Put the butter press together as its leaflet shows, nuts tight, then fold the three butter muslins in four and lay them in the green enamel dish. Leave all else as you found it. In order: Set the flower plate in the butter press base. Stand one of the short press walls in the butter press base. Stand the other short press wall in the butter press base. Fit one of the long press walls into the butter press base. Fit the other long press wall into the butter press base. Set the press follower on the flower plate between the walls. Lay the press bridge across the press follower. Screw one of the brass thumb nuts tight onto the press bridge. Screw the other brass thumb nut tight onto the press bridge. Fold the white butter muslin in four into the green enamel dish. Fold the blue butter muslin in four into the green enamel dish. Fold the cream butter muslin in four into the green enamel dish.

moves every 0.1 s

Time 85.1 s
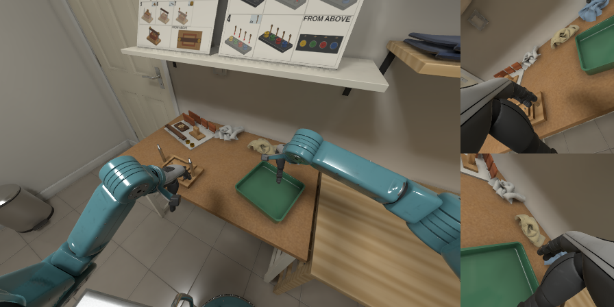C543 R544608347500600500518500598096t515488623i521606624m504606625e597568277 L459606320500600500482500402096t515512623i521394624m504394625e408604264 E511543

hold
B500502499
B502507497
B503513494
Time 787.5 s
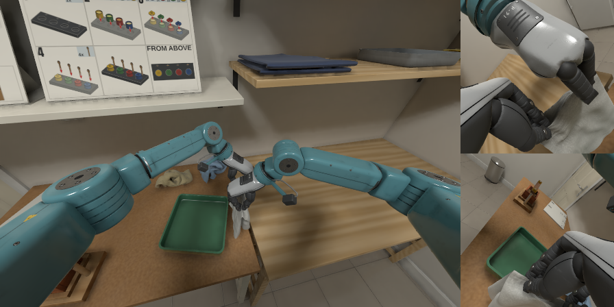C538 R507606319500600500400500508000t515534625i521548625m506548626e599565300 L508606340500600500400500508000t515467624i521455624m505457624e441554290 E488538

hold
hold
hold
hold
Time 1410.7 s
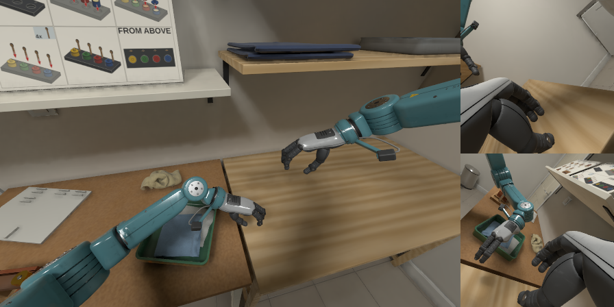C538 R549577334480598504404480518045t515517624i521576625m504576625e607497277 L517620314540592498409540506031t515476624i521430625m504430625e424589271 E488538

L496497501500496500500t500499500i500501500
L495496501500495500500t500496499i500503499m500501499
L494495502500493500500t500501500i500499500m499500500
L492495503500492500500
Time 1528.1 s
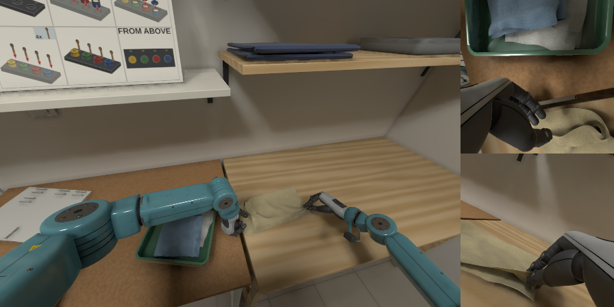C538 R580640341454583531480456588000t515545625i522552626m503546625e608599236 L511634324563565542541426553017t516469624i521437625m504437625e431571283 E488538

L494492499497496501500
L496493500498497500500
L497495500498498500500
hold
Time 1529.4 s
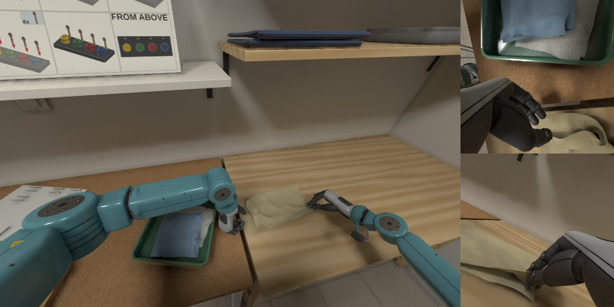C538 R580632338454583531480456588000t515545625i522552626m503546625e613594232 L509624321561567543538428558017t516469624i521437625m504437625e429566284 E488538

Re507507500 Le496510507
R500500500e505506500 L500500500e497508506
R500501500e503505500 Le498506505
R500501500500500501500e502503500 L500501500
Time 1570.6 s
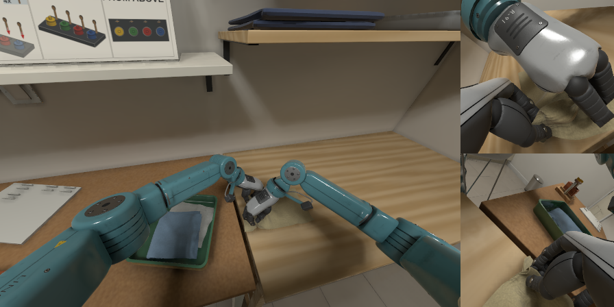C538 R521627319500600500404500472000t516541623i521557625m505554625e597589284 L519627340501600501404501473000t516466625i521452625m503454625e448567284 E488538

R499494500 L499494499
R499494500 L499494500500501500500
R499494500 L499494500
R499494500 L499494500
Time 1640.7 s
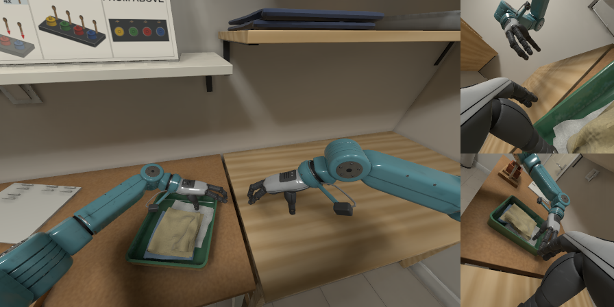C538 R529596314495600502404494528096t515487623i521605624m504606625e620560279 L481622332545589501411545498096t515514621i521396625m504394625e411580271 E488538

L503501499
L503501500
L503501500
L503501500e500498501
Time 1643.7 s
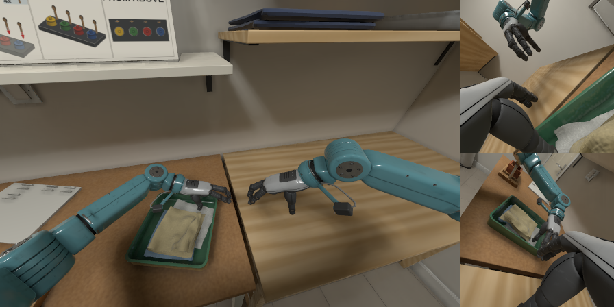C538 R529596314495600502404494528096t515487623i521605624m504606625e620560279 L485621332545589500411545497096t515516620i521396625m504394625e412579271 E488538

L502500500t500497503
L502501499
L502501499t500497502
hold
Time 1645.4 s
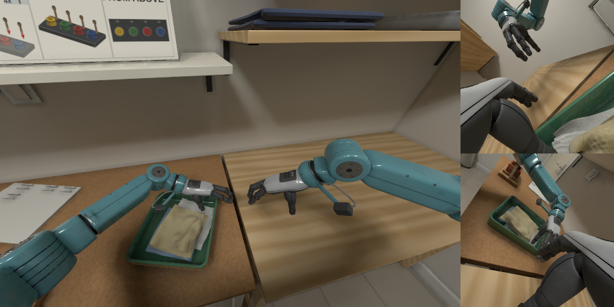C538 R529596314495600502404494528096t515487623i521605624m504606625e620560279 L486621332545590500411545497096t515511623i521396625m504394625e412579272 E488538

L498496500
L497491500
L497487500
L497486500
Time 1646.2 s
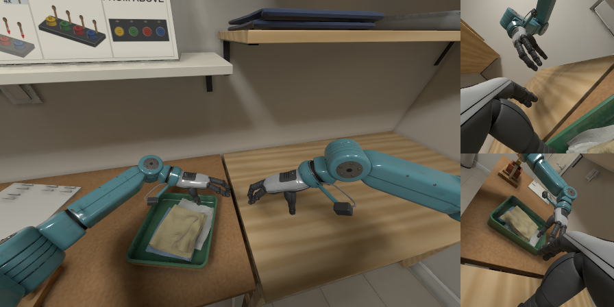C538 R529596314495600502404494528096t515487623i521605624m504606625e620560279 L483612332545589501411545497096t515512623i521396625m504394625e408576272 E488538

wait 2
L500500500
hold
L497499499
L494497499500499501500
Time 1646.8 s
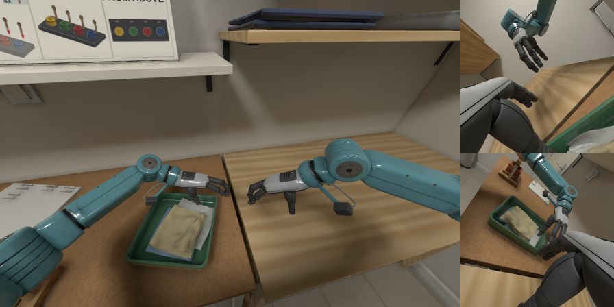C538 R529596314495600502404494528096t515487623i521605624m504606625e620560279 L483611331545589501411545497096t515512623i521396625m504394625e408576271 E488538

L489496498500499502500
L486495496500499503500e486491496
L483494495500498504500
L480492494500497505500
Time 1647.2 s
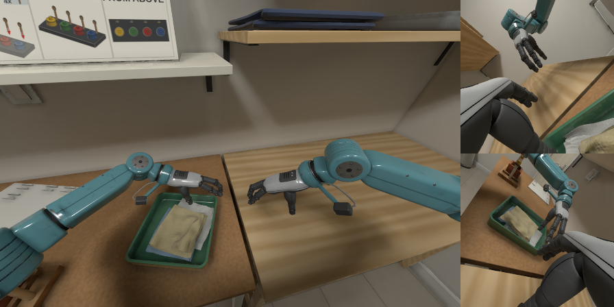C538 R529597314495600502404494528096t515487623i521605624m504606625e620560279 L476609330540592502409540495096t515512623i521396625m504394625e402573270 E488538

L477492492499497505500
L476491492499497505500
L475491492500498505500
L475492491500498506500
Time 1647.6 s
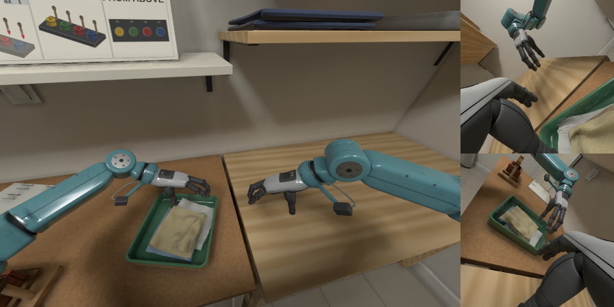C538 R529597314495600502404494528096t515487623i521605624m504606625e620560279 L465605326533594503406533491096t515512623i521396625m504394625e393569265 E488538

L475493491499497506500
L476493491499497505500
L476492490499497505500e483487487
L476492490500497506500e483486487
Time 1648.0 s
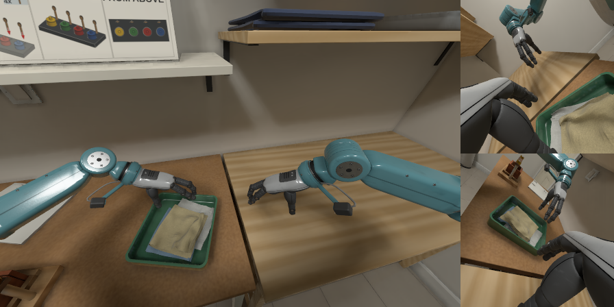C538 R529597314495600502404494528096t515487623i521605624m504606625e620560279 L455602322525597503404525486096t515512623i521396625m504394625e386565259 E488538

L476493490499496506500e484488486
L476494490499496505500e485490485
L476494489499495504500
L476493488499494504500
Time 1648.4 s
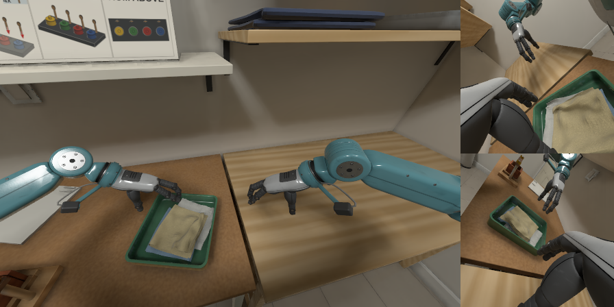C538 R529596314495600502404494528096t515487623i521605624m504606625e620560279 L444599317517598504404518479096t515512623i521396625m504394625e379560252 E488538

L477494487499494505500
L477495486498494505500
L477496486498494504500
L477496486499494504500
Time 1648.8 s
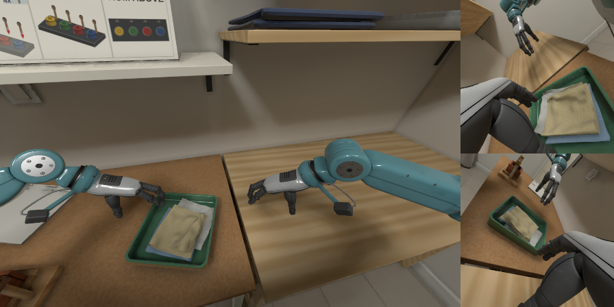C538 R529596314495600502404494528096t515487623i521605624m504606625e620560279 L434597312510599503405511470096t515512623i521396625m504394625e374556244 E488538

L478497486499493503500
L480497487499493502500
L483498489499494502500
L486499491499495502500
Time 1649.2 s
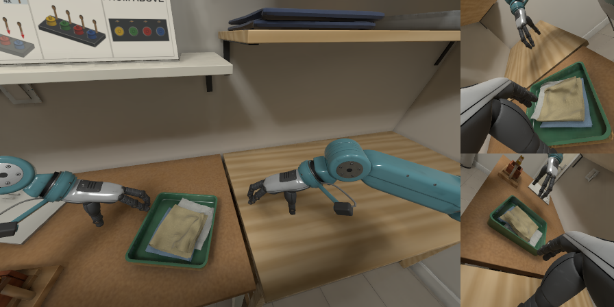C538 R529596314495600502404494528096t515487623i521605624m504606625e620560279 L426596306507600503408507461096t515512623i521396625m504394625e370553235 E488538

L490499493499496502500
L493499495499497501500
L496500497
hold
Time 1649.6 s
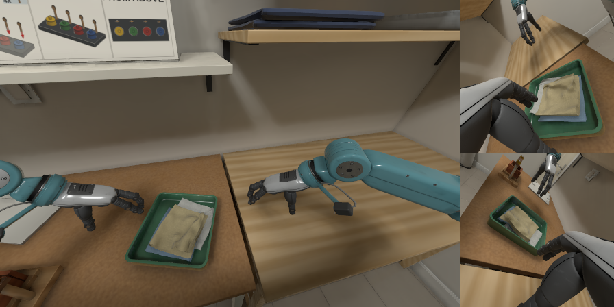C538 R529596314495600502404494528096t515487623i521605624m504606625e620560279 L423596304505600502410506457096t515512623i521396625m504394625e368552231 E488538

L500500500
hold
hold
hold
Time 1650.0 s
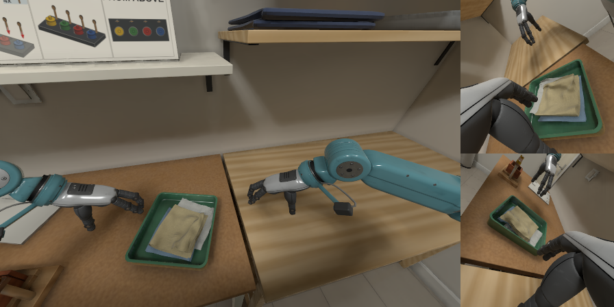C538 R529596314495600502404494528096t515487623i521605624m504606625e620560279 L423596304505600502410506458096t515512623i521396625m504394625e368552231 E488538

hold
hold
hold
hold
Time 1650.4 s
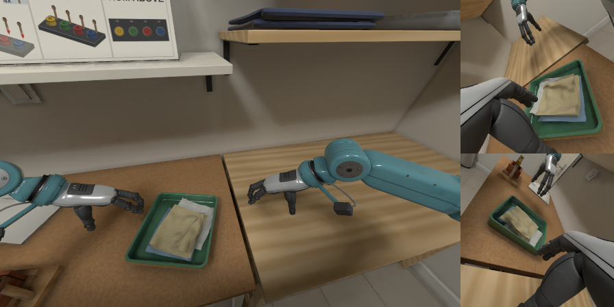C538 R529596314495600502404494528096t515487623i521605624m504606625e620560279 L423596304505600502410506458096t515512623i521396625m504394625e368552231 E488538

done
